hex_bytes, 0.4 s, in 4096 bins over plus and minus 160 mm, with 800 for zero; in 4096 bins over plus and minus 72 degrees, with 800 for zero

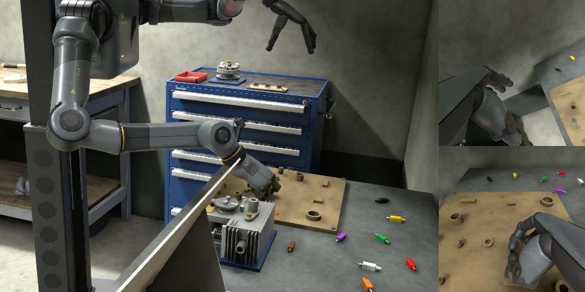R 139 518 1179, 19 83 53, 80 18 -57, 0, tips 16 36 107, 25 55 108, 6 45 63, -14 43 57. L 211 160 1392, 0 100 0, -100 0 9, 96, tips 17 13 122, 29 -106 123, 6 -107 125, -18 -107 121. Base. Camera 522, 1 32 95, 100 -4 0

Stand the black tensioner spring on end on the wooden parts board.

7F87F8804800800800FEE800800800800800800800800800800800800800800800800800800000800800800800800800800800800800800800800800800
